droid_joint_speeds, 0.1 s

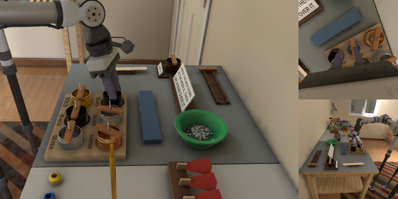R joints 101 96 -93 129 -97 73 -137, 596 -238 116, 25 -6 -97, -24 -97 -1, 32. Torso joints 650. Base. Camera 647 -869 529, 6 82 -57, 100 -5 5

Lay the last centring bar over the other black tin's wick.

[-0.64, -0.07, 0.00, -0.20, -0.11, 0.08, 0.30, 0.69, 0.008, 0.000, 0.000, 0.00]
